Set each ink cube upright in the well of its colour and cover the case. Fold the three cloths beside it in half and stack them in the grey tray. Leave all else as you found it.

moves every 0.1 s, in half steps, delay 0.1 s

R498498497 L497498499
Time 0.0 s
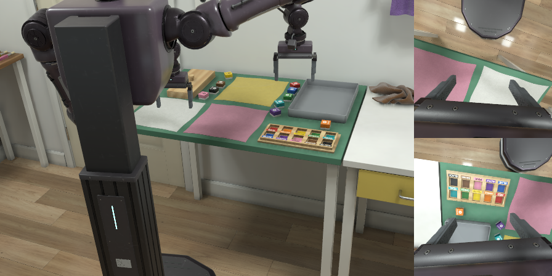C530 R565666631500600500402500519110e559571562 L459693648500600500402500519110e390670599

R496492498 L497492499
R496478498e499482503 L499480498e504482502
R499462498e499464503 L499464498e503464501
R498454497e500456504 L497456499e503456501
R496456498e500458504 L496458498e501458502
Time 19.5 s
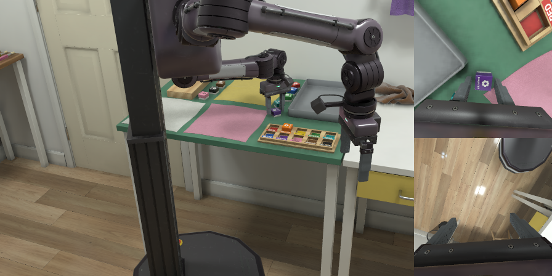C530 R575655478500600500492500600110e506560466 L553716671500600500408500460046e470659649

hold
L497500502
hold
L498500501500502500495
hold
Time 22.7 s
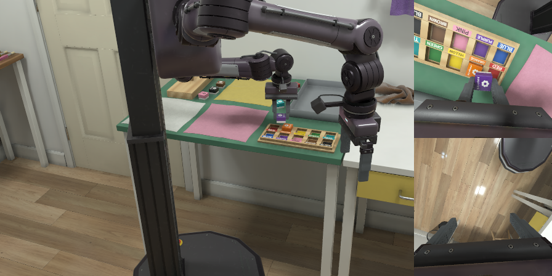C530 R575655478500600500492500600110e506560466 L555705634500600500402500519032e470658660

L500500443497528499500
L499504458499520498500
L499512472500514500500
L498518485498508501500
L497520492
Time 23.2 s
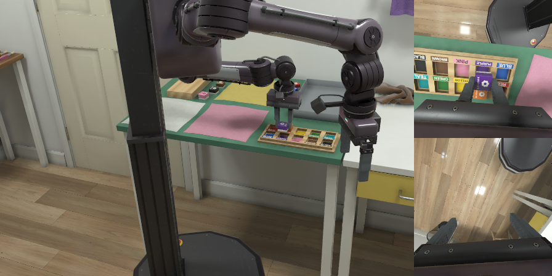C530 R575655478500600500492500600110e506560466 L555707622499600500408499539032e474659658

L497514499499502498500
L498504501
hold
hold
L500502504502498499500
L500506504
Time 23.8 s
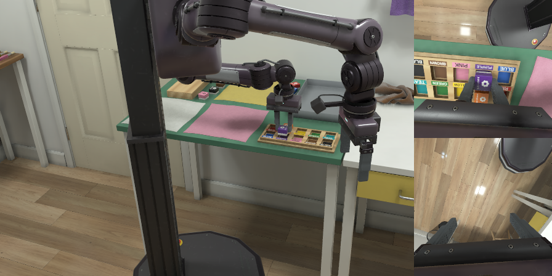C530 R575655478500600500492500600110e506560466 L555709621500600499408500540032e474659657

L500510504
L498510504
L497510502
L498510501
L498508501
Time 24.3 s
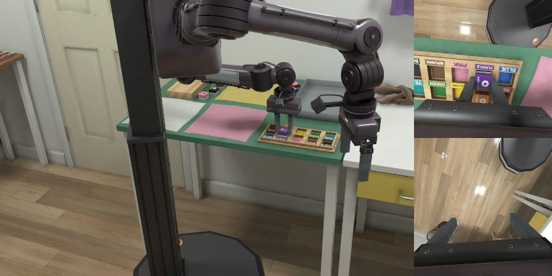C530 R575655478500600500492500600110e506560466 L555712622500600500408500539032e473659656

L498508501
L498506501
hold
hold
L498498501500500500510
L498498501500500500507
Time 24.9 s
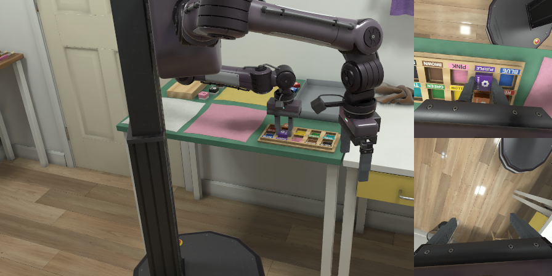C530 R575655478500600500492500600110e506560466 L555714621500600500408500539032e473660655

hold
hold
hold
hold
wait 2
L498490501
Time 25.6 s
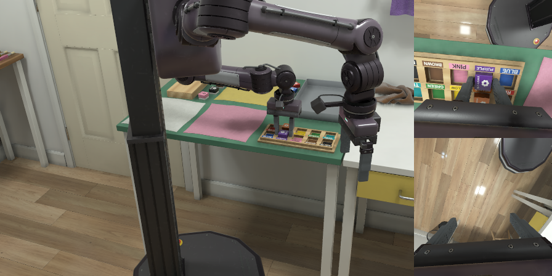C530 R575655478500600500492500600110e506560466 L555714621500600500408500539039e473660655

L498480504
L498474504
L499470506
L503472517500498500500
L506478532500494500500
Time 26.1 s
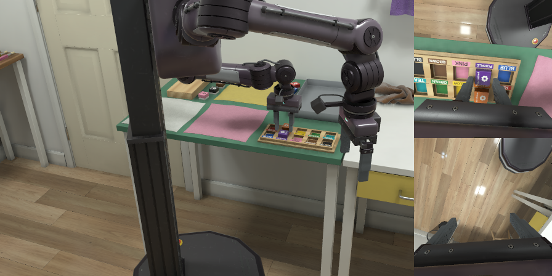C530 R575655478500600500492500600110e506560466 L555708622500600500408500539039e474659657

L510486550500490500500
L515494569500486500500
L518498581500484500500
L519500587500482500500
L519500587500482500500
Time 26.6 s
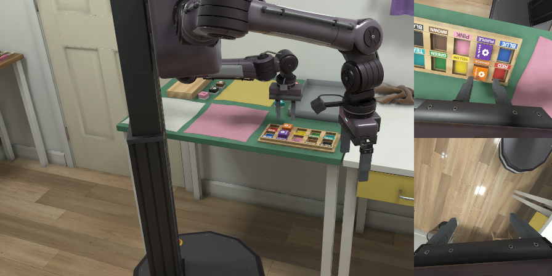C530 R575655478500600500492500600110e506560466 L560705640500600500404500528039e473659656

L519498587500482500505
L520498589500482500500
L520498589500482500500
L520498589502482499500
L520498589502484499500
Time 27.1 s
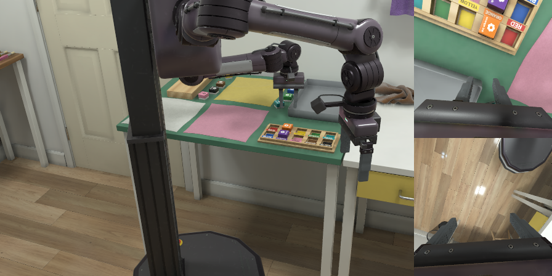C530 R575655478500600500492500600110e506560466 L565705664500600499401500510044e479660654

L520500589500484500500
L520498589500482500500
L519498587502482499500
L520498589502482499500
L520498589502482499500
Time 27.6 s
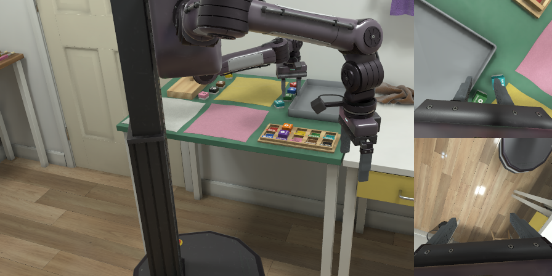C530 R575655478500600500492500600110e506560466 L571705688500600500400500494044e491659657

L520498589500482500500
L519498587500482500500
L519498587502482499500
L519498587502482499500
L520498584500484500500
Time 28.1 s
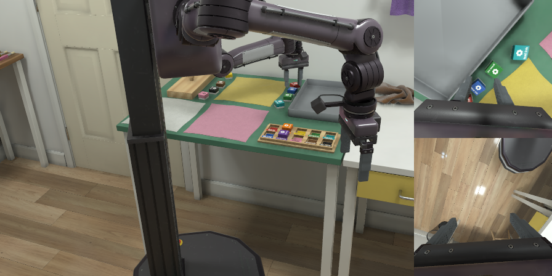C530 R575655478500600500492500600110e506560466 L577705710500600500402500478044e502656663

L517498576500486500500
L515500566502486499500
L509508549502490499500
L505516530502494499500
L502520515
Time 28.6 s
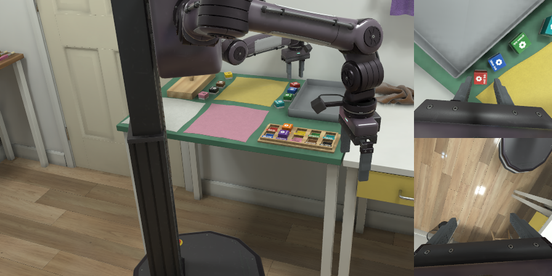C530 R575655478500600500492500600110e506560466 L581706730500600500406500465044e515649671

L500518507500498500500
L498512501
hold
hold
hold
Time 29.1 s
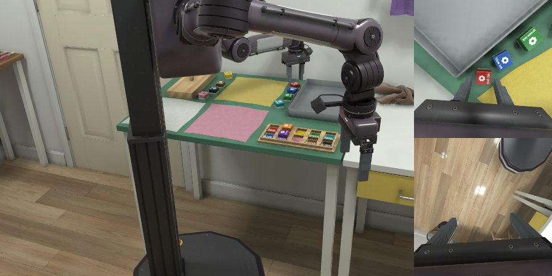C530 R575655478500600500492500600110e506560466 L582710731500600500407500464044e516648671

L497506499
L497516499
L497524499
L497526499
L497520499
L497510499
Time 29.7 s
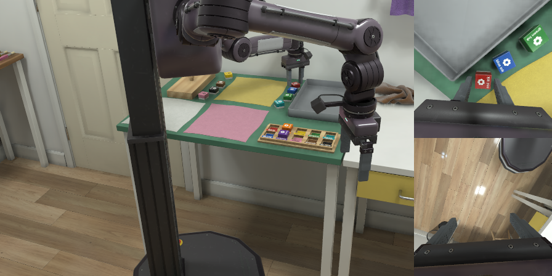C530 R575655478500600500492500600110e506560466 L581715731500600500407500464044e517648671

hold
L497500502
hold
hold
L498500501502498499495
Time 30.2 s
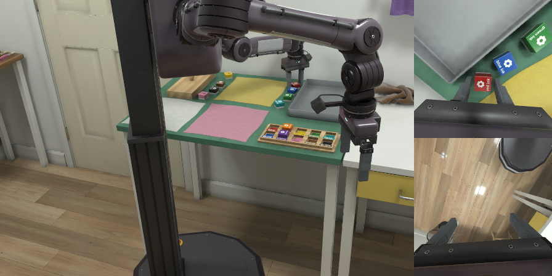C530 R575655478500600500492500600110e506560466 L581716731500600500407500464044e517648671

hold
L497498499499500498500
L497498499
hold
L498500501500500500495
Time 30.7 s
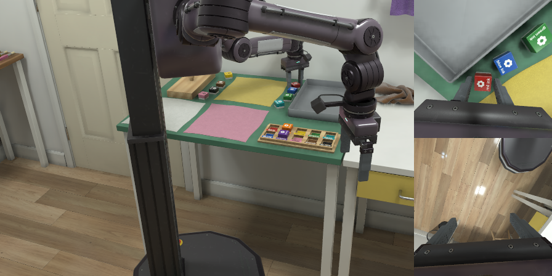C530 R575655478500600500492500600110e506560466 L581716731501600500407501463039e517648670

hold
L498498501500500500495
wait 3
L497498499500500500495
hold
hold
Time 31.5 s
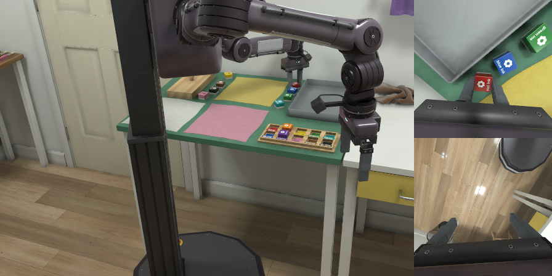C530 R575655478500600500492500600110e506560466 L581716731500600500407500463032e517648670

hold
L498490501
L500480500
L498472501
L497466499
L497462495500502500500
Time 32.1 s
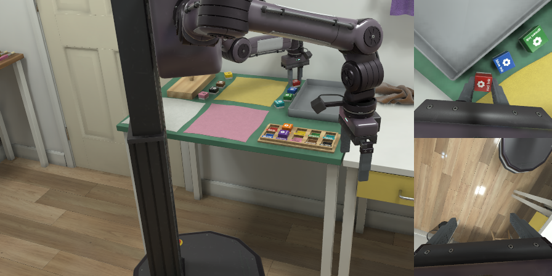C530 R575655478500600500492500600110e506560466 L581711731501600500407501463032e516648671

L494464487500506500500
L485474465500510500500
L476488442498514501500
L470496426498518501500
L468498419500520500500
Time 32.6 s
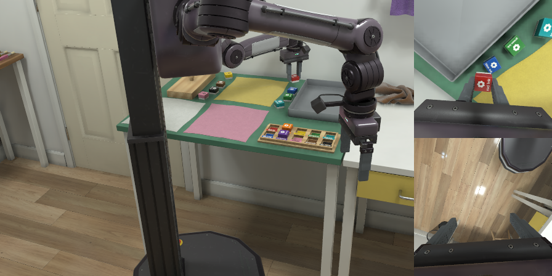C530 R575655478500600500492500600110e506560466 L578705721500600500404500472032e506654666

L466500415500520500500
L467502417498520501500
L470502418498520501500
L468500419500520500500
L467500417498520501500
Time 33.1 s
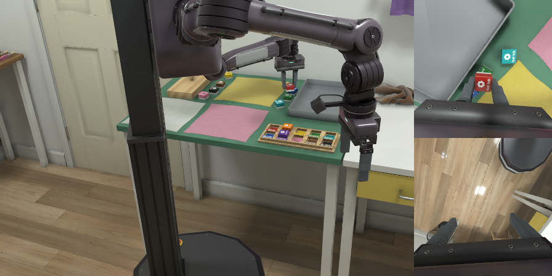C530 R575655478500600500492500600110e506560466 L570705698500600501400500491032e489660657

L467500417498520501500
L468500419500520500500
L468500419500520500500
L468500419498520501500
L468500419498520501500
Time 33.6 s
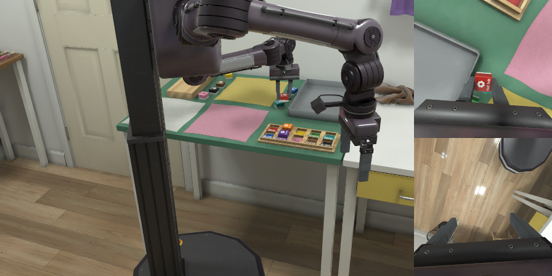C530 R575655478500600500492500600110e506560466 L562705676500600501400500508032e477660654

L468500419500520500500
L468500419499520498500
L467500421497520499500
L468500423498520501500
L473500430500518500500
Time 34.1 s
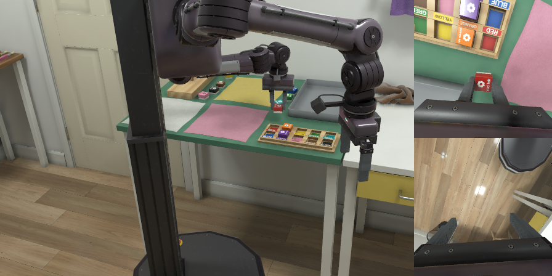C530 R575655478500600500492500600110e506560466 L553705651500600500404500529032e464658657

L476502439500514500500
L482508457498510501500
L487516472498508501500
L491520486
L497518495
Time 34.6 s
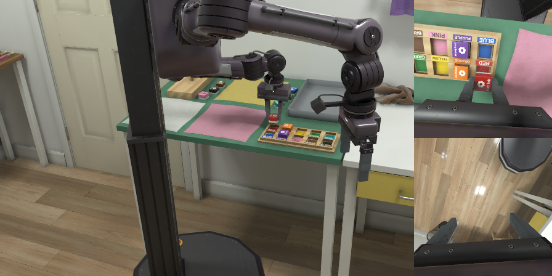C530 R575655478500600500492500600110e506560466 L548707638500600500408499539032e462657659

L498510501
hold
hold
hold
L499504503499500498500
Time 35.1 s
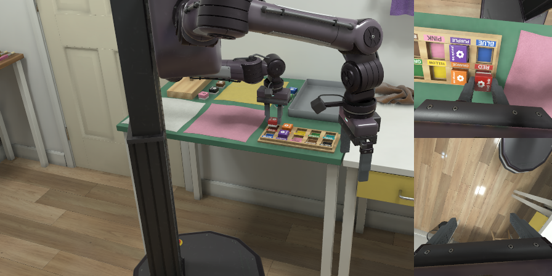C530 R575655478500600500492500600110e506560466 L548709638500600500408500540032e462657658

L501508502
L498508501
L498508501
L498510501
L498510501
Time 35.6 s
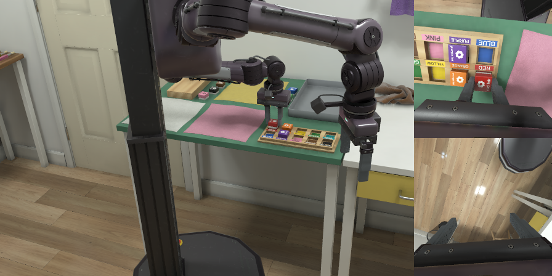C530 R575655478500600500492500600110e506560466 L548712638500600500408500540032e461657656

L498510501
L498508501
hold
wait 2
L498500504500500500510
L499500503500500500507
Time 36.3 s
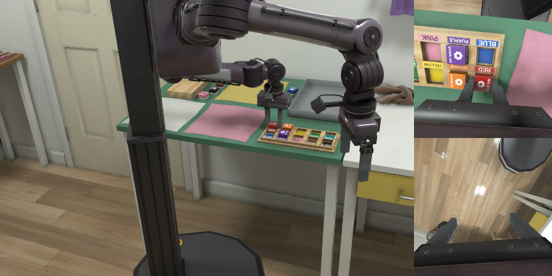C530 R575655478500600500492500600110e506560466 L548714638500600500408500540032e461657655

L498500501
hold
hold
hold
hold
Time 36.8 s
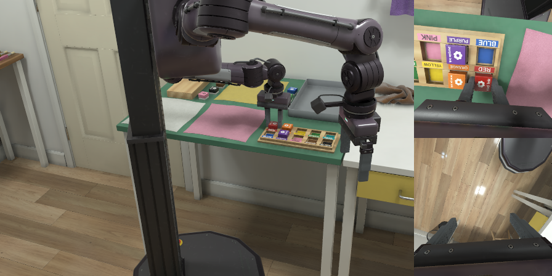C530 R575655478500600500492500600110e506560466 L548714638500600500408500540040e461657655

hold
hold
hold
L498490501
L498480501
L499472503
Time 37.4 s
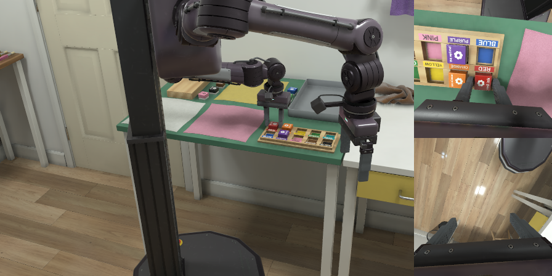C530 R575655478500600500492500600110e506560466 L548712638500600500408500540039e461657656

L499470506
L501472516500494500500
L505478530500488500500
L510486550500482500500
L515494569500474500506
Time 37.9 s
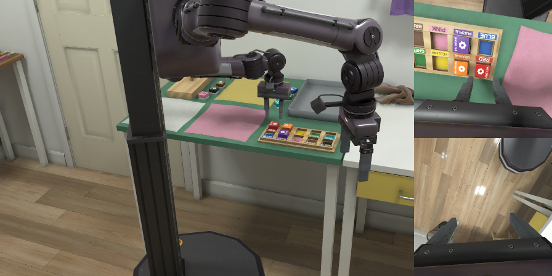C530 R575655478500600500492500600110e506560466 L549706643500600500406500534039e462657658

L515498580500470500500
L516498586500468500500
L518498588500466500500
L519498587500468500500
L516498586502468499500
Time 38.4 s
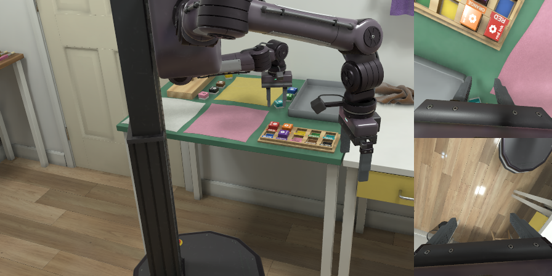C530 R575655478500600500492500600110e506560466 L554705665500600499400500505045e467659654

L517498584502468499500
L516500578500472500500
L513502565500476500500
L508508547502482499500
L505516530502490499500
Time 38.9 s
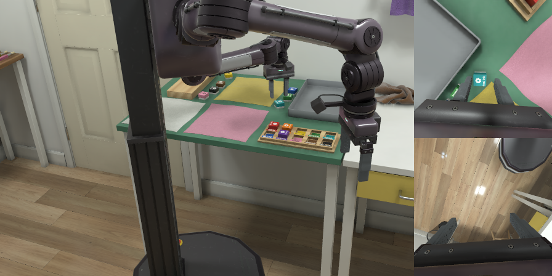C530 R575655478500600500492500600110e506560466 L559706686500600500403500477045e478660654

L502520515500496500500
L500520507500498500500
hold
hold
L498500501
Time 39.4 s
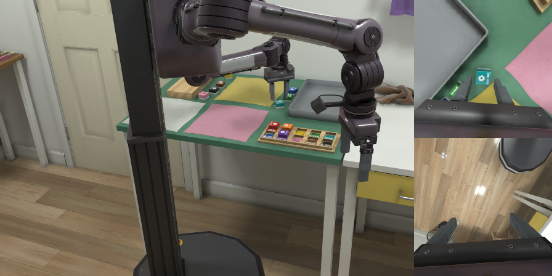C530 R575655478500600500492500600110e506560466 L559710688500600500403500475045e479660653

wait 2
L497508502
L497516502
L498524501
L498526501
L497520502
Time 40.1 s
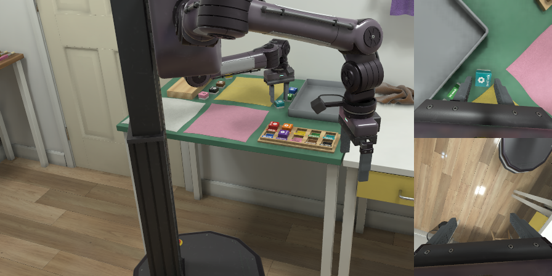C530 R575655478500600500492500600110e506560466 L559714688500600500403500475045e480660650

L497512502
L497506502
hold
L498500501
hold
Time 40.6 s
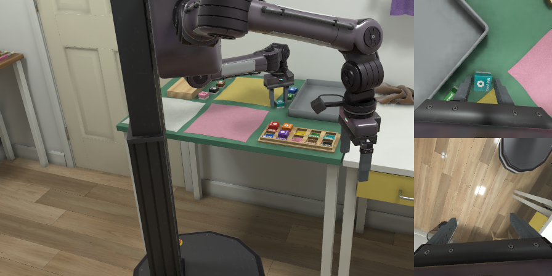C530 R575655478500600500492500600110e506560466 L559716688500600500403500475045e481660649

L498500501500498500495
hold
hold
hold
hold
L498498501500500500495
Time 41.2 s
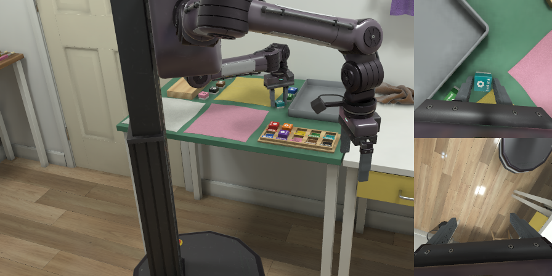C530 R575655478500600500492500600110e506560466 L559716688500600500403500474040e481660649

hold
L498500501500502500495
hold
L498500501500500500495
hold
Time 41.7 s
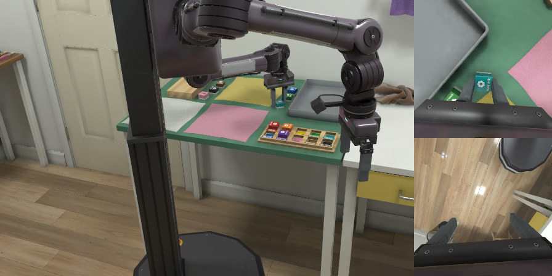C530 R575655478500600500492500600110e506560466 L559716688500600500403500475032e480660649

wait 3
L499492503
L499482503
L498472501
L497466499
L501462497
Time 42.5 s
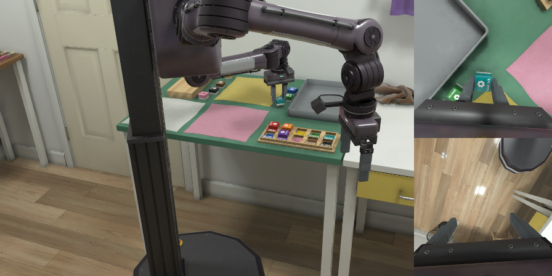C530 R575655478500600500492500600110e506560466 L559711688500600500403500475032e479660652

L505462490500504500500
L518474468500510500500
L525488446499514498500
L533494432499518498500
L538498424498522501500
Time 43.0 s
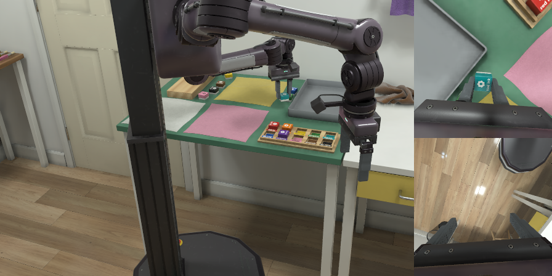C530 R575655478500600500492500600110e506560466 L565705677500600500401501485032e480660656

L538500422498522501500
L538500422499522498500
L538498422499522498500
L538498422499522498500
L538498422500522500500
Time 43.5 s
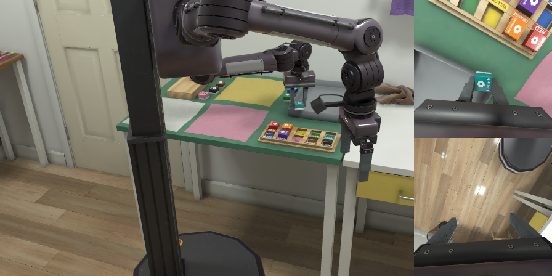C530 R575655478500600500492500600110e506560466 L576705655500600500400500506032e488660655

L537498420500520500500
L537498420499520498500
L538500422497522499500
L538498424497522499500
L536498426499520498500
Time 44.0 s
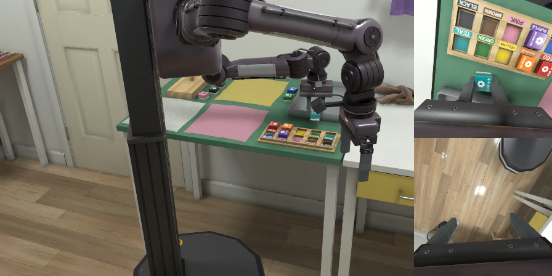C530 R575655478500600500492500600110e506560466 L587705633500600500403500526032e500658648

L530498431500518500500
L527500441500516500500
L521506458499512498500
L514514473499508498500
L506518487
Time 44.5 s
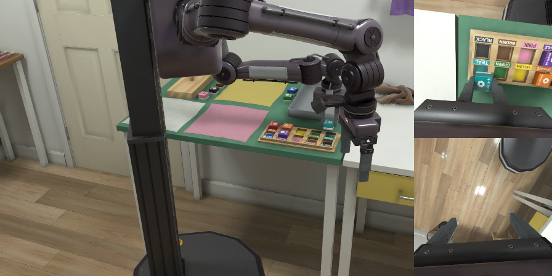C530 R575655478500600500492500600110e506560466 L595707618500600500408500539032e508656641

L500518496500502500500
L497510499
hold
hold
L497504502
L497508502
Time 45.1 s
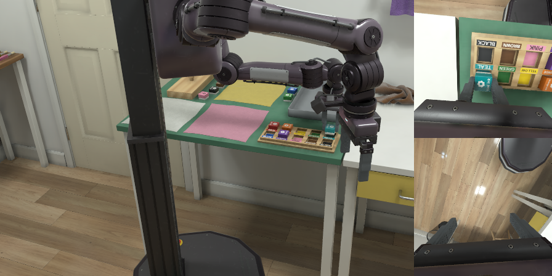C530 R575655478500600500492500600110e506560466 L595709617500600500408500540032e508655640

L498510501497500499500
L498508501
L498508501
L498508501
L498512501
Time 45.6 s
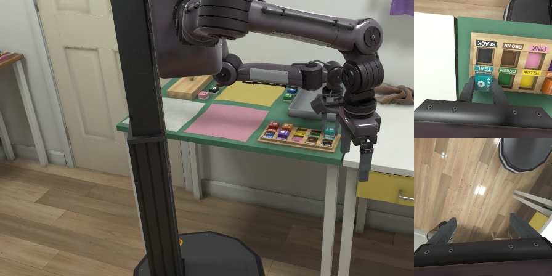C530 R575655478500600500492500600110e506560466 L595712617500600499408500540032e508655639

L497516502
hold
hold
hold
hold
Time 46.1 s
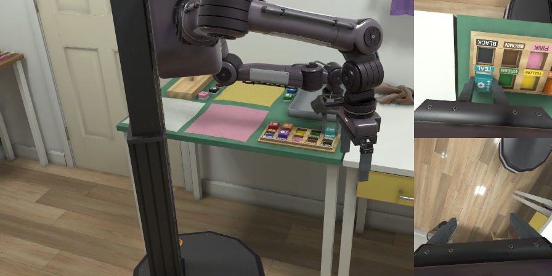C530 R575655478500600500492500600110e506560466 L595713618500600499408500540033e508655639

L496504500
L496500500
L496498500
L497498502
L500498504
L501498506
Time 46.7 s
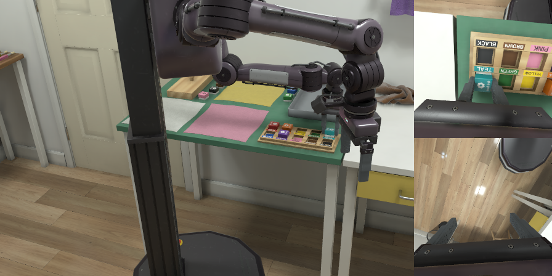C530 R575655478500600500492500600110e506560466 L595713617500600499408501540032e508656639

hold
hold
L497500502
L497502502
L498504501
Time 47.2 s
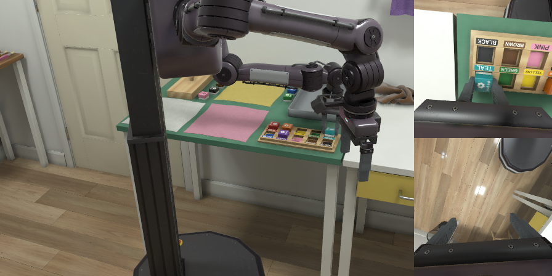C530 R575655478500600500492500600110e506560466 L595713618500600499408500540032e508656639

L498504501
hold
hold
hold
L498498501500500500510
L498498501500500500507
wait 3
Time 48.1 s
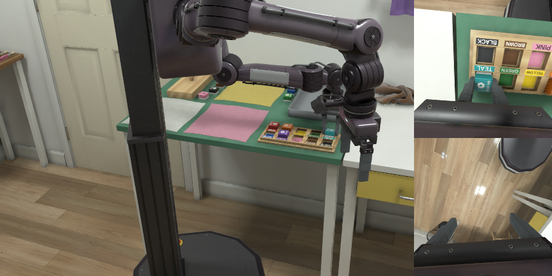C530 R575655478500600500492500600110e506560466 L595714618500600499408500540040e508655639

hold
hold
hold
L497490502
L497480502
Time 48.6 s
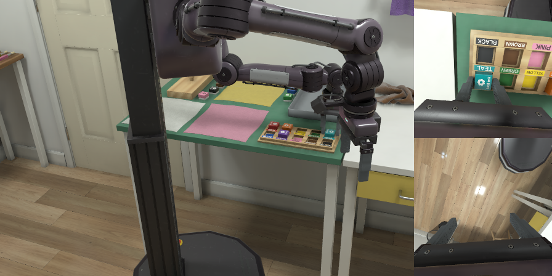C530 R575655478500600500492500600110e506560466 L595714618500600499408500540039e508655639

L498472504502500499500
L499470506502498499500
L496472512500494500500
L491476522500488500500
L487486539500480500500
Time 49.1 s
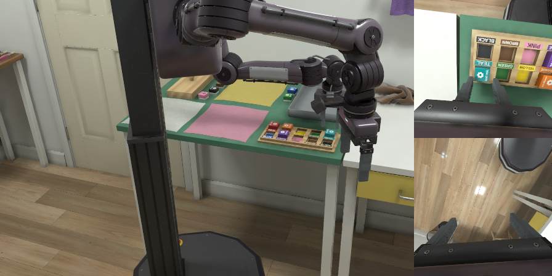C530 R575655478500600500492500600110e506560466 L594706621501600500406501535039e508656642

L484494550500474500500
L482498558500470500500
L480500562500466500500
L479500565500464500500
L479498565500466500506
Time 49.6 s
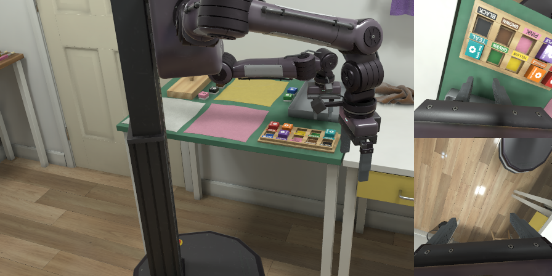C530 R575655478500600500492500600110e506560466 L590705634501600500400501510039e504657647

L479498565500466500500
L481500564500466500500
L481500564500466500500
L481498564500466500500
L479498565501466502500
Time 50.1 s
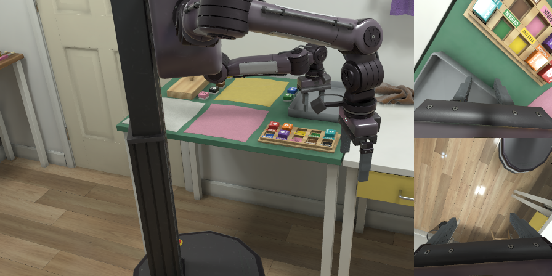C530 R575655478500600500492500600110e506560466 L585705654501600500404501474045e498659654

L479498565500466500500
L481500564500466500500
L479500565500466500500
L479498565500466500500
L480498562500466500500
